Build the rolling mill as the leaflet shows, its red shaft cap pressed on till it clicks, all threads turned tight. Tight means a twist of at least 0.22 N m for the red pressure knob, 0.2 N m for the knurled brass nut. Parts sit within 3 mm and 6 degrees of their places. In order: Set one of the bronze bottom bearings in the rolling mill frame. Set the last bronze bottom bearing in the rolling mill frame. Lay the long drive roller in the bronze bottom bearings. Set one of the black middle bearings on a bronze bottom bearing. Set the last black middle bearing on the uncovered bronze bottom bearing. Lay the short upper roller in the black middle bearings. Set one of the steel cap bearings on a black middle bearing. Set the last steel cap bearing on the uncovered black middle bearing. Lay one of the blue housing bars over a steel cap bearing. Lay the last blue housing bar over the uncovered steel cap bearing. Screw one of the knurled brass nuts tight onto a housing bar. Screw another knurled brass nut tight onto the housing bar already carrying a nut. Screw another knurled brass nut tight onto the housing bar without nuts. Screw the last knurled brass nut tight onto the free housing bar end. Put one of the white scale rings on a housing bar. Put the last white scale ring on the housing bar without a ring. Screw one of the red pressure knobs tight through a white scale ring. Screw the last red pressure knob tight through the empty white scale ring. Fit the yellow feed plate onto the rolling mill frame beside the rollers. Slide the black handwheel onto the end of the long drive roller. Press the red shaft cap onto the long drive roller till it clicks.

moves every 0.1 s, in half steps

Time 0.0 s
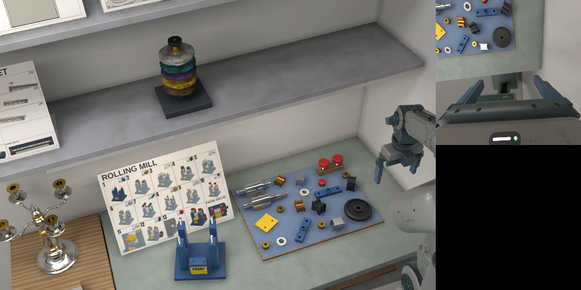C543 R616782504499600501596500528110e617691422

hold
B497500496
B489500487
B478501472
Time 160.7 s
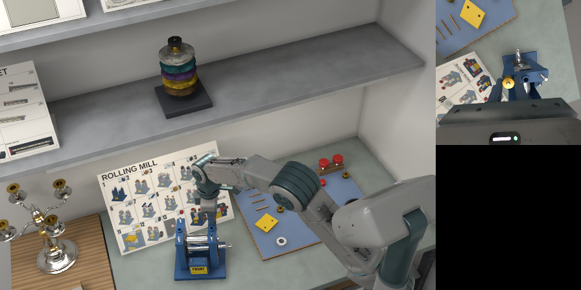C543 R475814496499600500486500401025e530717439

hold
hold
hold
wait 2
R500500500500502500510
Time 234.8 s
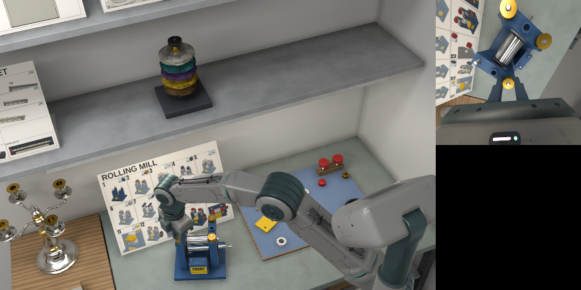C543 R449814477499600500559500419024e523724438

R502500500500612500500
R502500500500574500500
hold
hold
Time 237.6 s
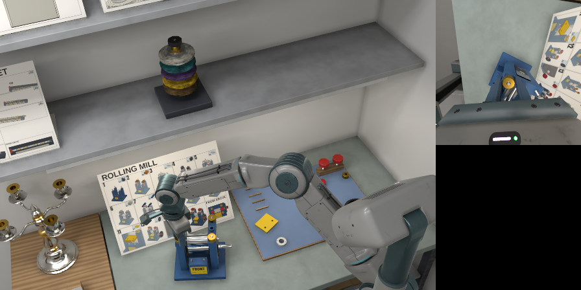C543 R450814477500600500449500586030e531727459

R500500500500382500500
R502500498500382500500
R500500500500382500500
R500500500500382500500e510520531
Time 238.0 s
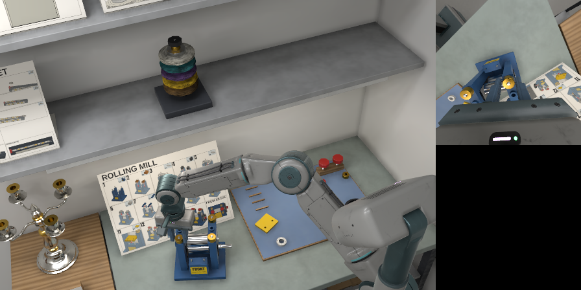C543 R449814477500600500401500511030e533730464

R500500500500382500500
R502500502500382500500
R500500500500382500500
R500500498500406500469
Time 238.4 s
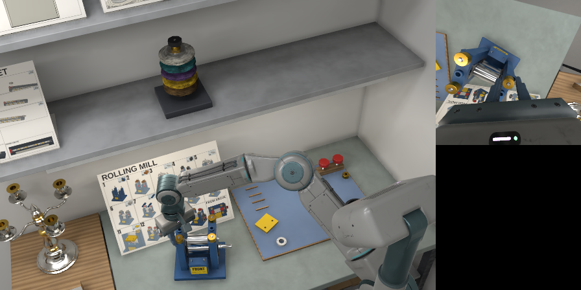C543 R449814477500600500424500435030e535734470

R500500500500450500500
hold
hold
R500500500500526500500
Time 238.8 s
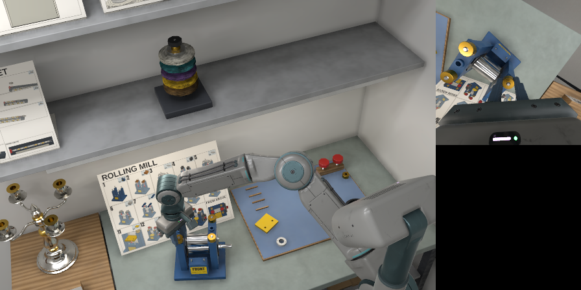C543 R450814477500600500432500427024e535735471

R500500500500572500500
R500500500500610500500
R500500500500624500500
R500500500500626500500e493482476
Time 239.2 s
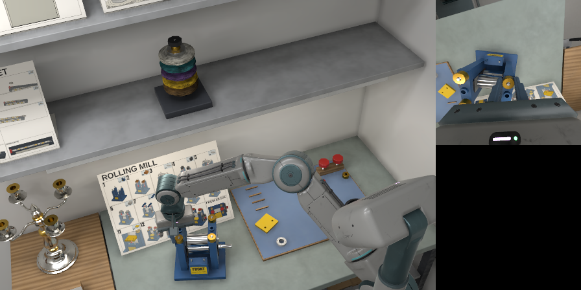C543 R449814477500600500400500491024e534732467

R500500500502626500500
R502500500502626500500
R502500500502626500500
R502500500500626500500
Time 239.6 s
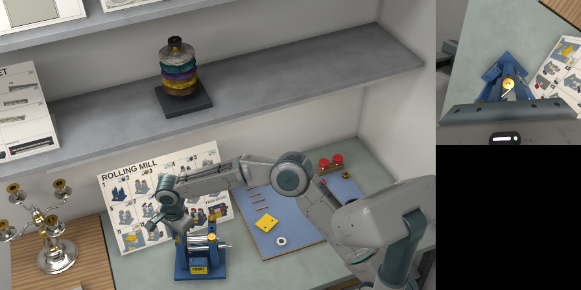C543 R449814477500600500430500571024e532729461

R502500500500626500500
R502500500500626500500
R502500500500626500500
R502500500500626500500
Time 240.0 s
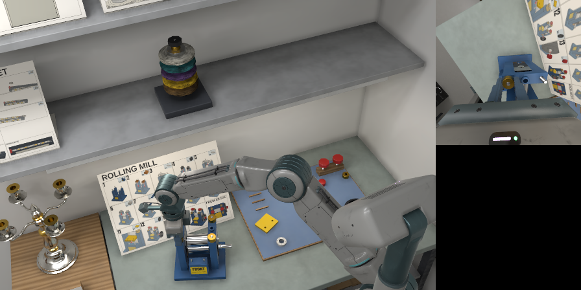C543 R449814477499600500510500600024e530726455

R502500498500626500500
R502500498500626500500
R502500498500626500500
R502500498500626500500
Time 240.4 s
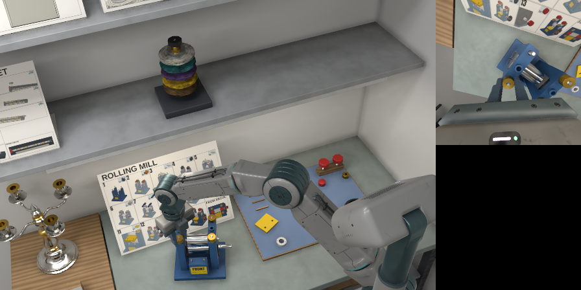C543 R449814477499600500583501556024e527724449

R502500498500626500500e489498475
R502500498500626500500
R502500498500626500500
R502500498500626500500
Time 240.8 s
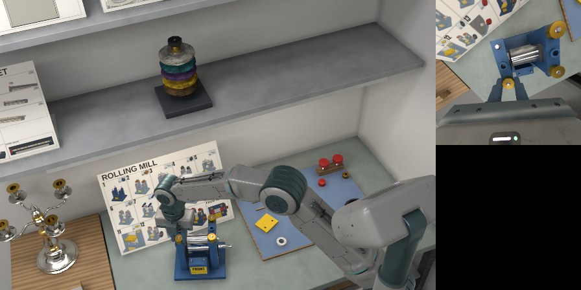C543 R449814477499600500596501473024e525724443

R502500498500624500500
R502500498500626500500
R502500498500626500500
R500500498500602500500
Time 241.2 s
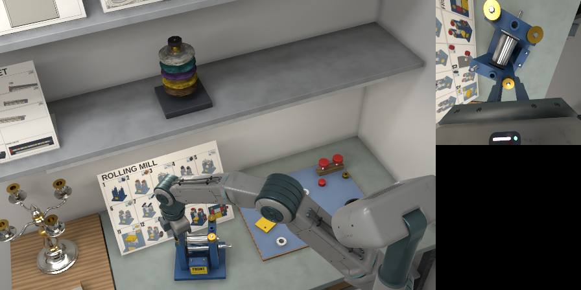C543 R449814477499600500551500414025e522724437

R500500498500554500500
hold
R502500500500502500500
hold
R502500500500508500500
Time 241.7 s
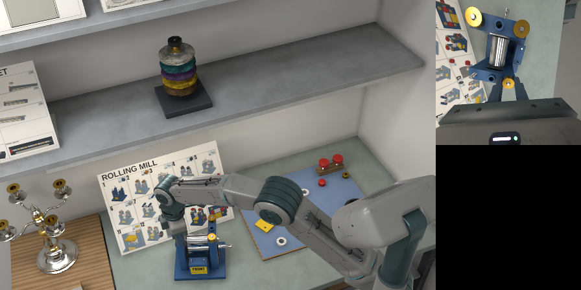C543 R449814477499600500530500404024e521724436

R502500500500540500500
R502500500500570500500
R500500498500560500500
hold
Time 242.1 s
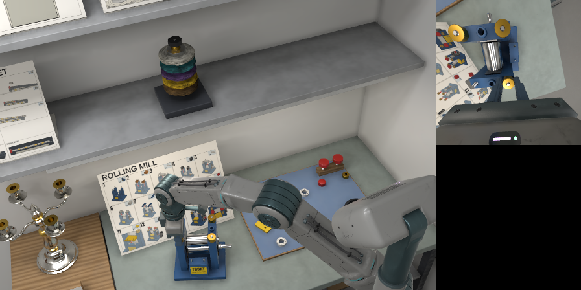C543 R449814477499600500497500400025e520725434

R500500500500506500500
hold
hold
R500500500500508500500
R500500500500516500500
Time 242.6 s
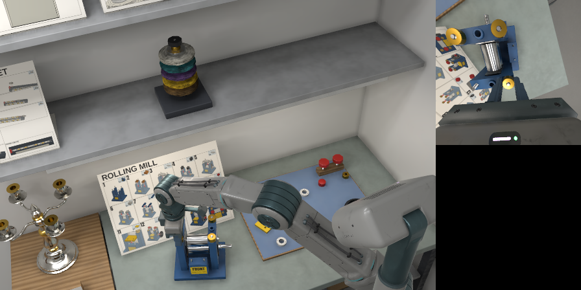C543 R449814477499600500494500400025e520725433

R500500500500520500500
R500500500500520500500
R500500500500514500500
hold
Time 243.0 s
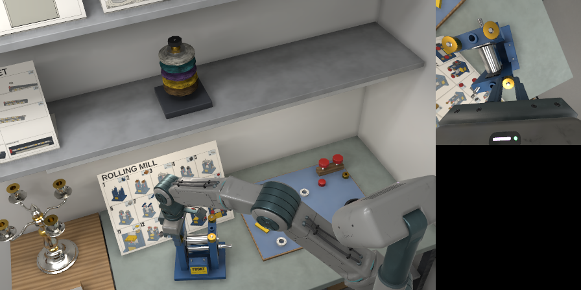C543 R449814477499600500481500402025e519725433

hold
R502500500500508500500
R502500500500516500500
R502500500500520500500
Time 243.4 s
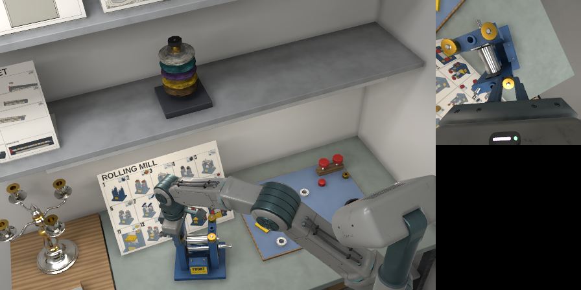C543 R449814477499600500477500403024e519725432

R500500500500518500500
R500500500500512500500
hold
hold
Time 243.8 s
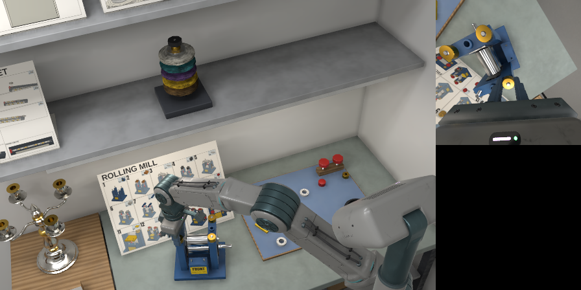C543 R449814477499600500469500405024e519725432

hold
hold
R500500500500502500510
R500500500500502500506
R500498500
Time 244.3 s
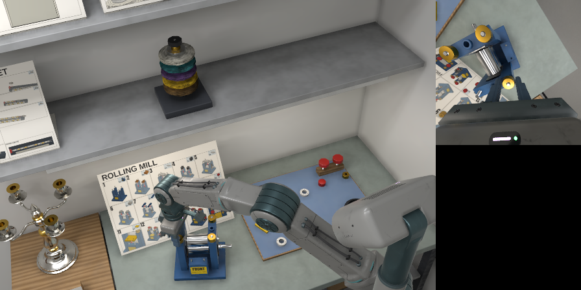C543 R449814477499600500468499405030e519725432

R500484500
R502468500
R512460500
R527466499
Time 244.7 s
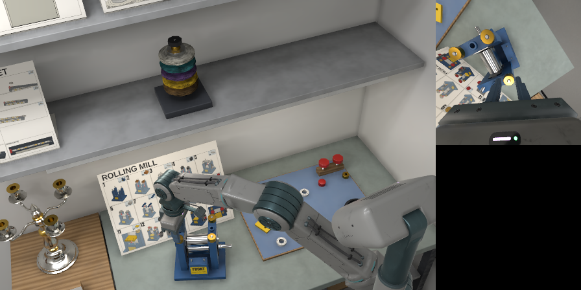C543 R451808477499600500468500405030e521723431

R559480500
R592492500
R619500508500496500500
R629504516500488500500
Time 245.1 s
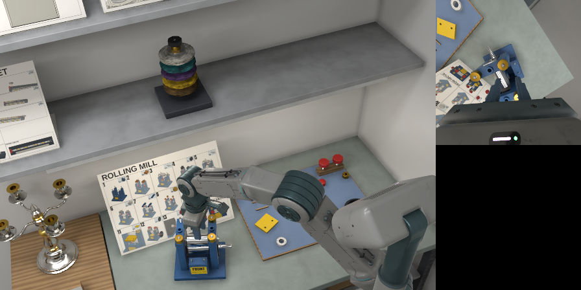C543 R469807478499600500469500405030e531713429

R630510532500478498500
R627514550500468498500
R617520566500458498500
R611526577500450500503
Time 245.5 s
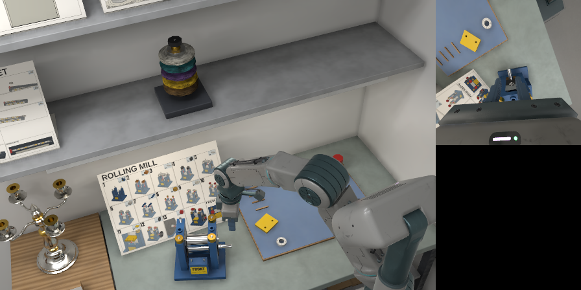C543 R494810488499600501493501400033e544705433

R606528583500446500500
R606526583500444500500
R606526583500444498500
R608526583500446498500
